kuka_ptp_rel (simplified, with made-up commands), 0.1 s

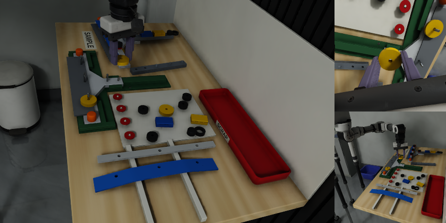R joints -74 86 84 118 90 96 20, 656 110 116, 1 -2 -100, -90 -44 0, 40. Torso joints 638. Base. Camera 512 -601 536, 31 71 -64, 95 -29 15

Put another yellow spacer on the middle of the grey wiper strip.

PTP_REL {A1 -4.07, A2 0.13, A3 -0.83, A4 3.56, A5 -1.11, A6 0.50, A7 0.43}
GRIP(35.0)
